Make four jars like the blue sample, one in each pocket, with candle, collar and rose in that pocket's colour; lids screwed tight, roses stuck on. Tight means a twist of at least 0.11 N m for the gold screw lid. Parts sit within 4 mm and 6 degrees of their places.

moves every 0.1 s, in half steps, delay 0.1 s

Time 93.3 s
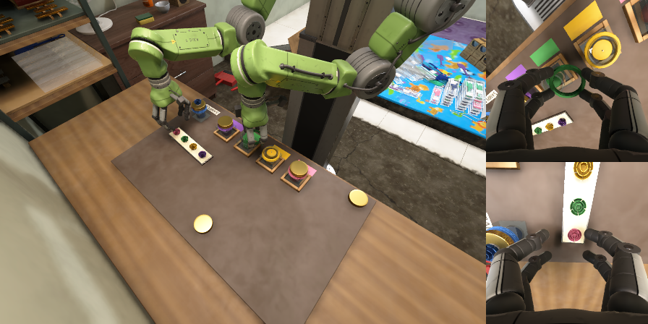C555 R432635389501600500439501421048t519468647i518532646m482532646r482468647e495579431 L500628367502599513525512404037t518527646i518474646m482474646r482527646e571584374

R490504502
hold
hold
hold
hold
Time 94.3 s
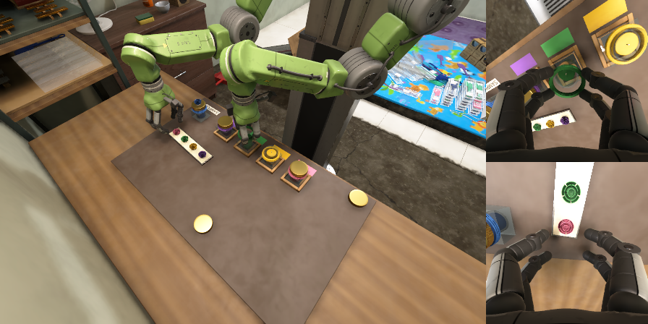C555 R429637389500600500442500418048t519468647i518532646m482532646r482468647e494579431 L497629369502599514530513405037t518527646i518474646m482474646r482527646e570584374

R503516500t500503500i500498500m500498500r500503500 L504506501
R506534500t500505500i500495500m500496500r500505500 L504512504
R506534500t500505500m500496500r500505500 L504512507
R503520500t500505500i500495500m500496500r500505500 L503506511499500501500
R501510501t500505500i500496500m500496500r500505500 L503502508492500503500
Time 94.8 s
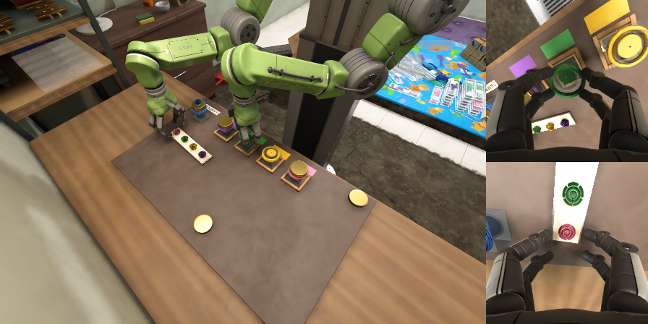C555 R430643389500600501442501419037t519474647i518527646m482528646r482473647e495580431 L498631370502599514530513405037t518527646i518474646m482474646r482527646e571585374

R501502501t500505500i500496500m500496500r500505500 L504504507484500502500
Rt500505500i500496500m500496500r500505500 L503508506482500502500
Rt500505500i500496500m500496500r500505500 L501512504483500503500
Rt500505500i500496500m500496500r500505500 L503520500489500503500
Rt499500500i500496500m500496500r500505500 L503524497
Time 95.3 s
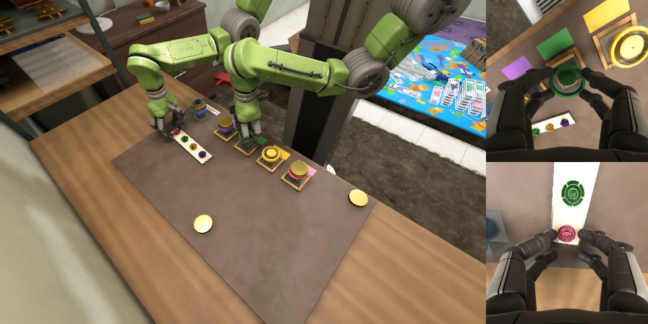C555 R430643389500600500442500418025t519481647i518521646m482522646r482480647e495580431 L498634370500600500530500405037t518527646i518474646m482474646r482527646e574585376

Rt500499500i500496501m500496501r500505500 L501516499
Ri500499500m500496500r500505500 L501506499
Ri500501500m500495500r500505500
Rm500495500r500505500
Rm500495500r500505500
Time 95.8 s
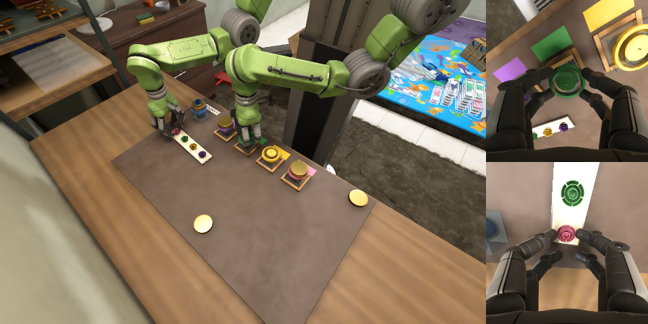C555 R430644389500600500442500418025t519480647i518520647m482517647r482487647e495580431 L498636370500600500530500405037t518527646i518474646m482473646r482527646e574586376

Rm500495500r500505500
Rm500495500r500505500
Rm500495500r500505500
Rm500495500r500504500
Rm500495500
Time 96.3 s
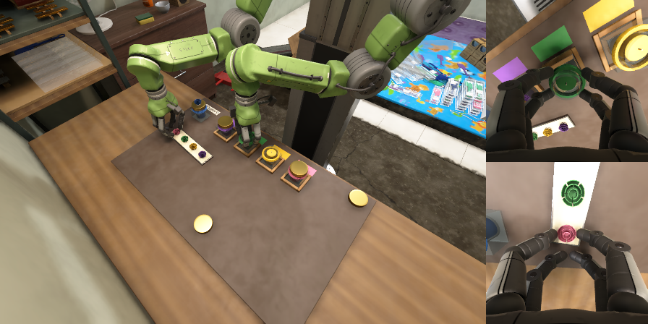C555 R430644389500600500442500418025t519480647i518521647m482510647r482494647e495580431 L498636370500600500530500405037t518527646i518474646m482473646r482527646e574586376

Rt500502499i500498499m500499499r500502499
Rt500507498i500492498m500493497r500508496
Rt500511496i500486495m500487493r500514492 L503498500
Rt500512496i500483494m500483492r500517491 L504498501
Ri500483494
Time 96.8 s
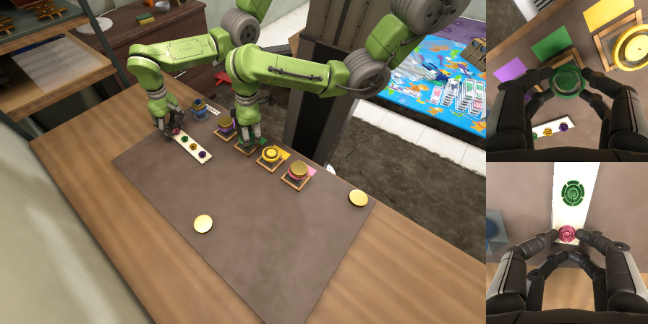C555 R430644389500600500442500418020t519483646i518519646m482507646r482496646e495580431 L498636370500600500530500405037t518527646i518474646m482473646r482527646e574586376

hold
hold
R510480496500494500500 L503498500t500494499i500508498m500508498r500492498
R522464488500486500500 Lt500499500i500501500m500501500r500499500
R544460478499480501500 L503496500t500501500i500499500m500499500r500501500
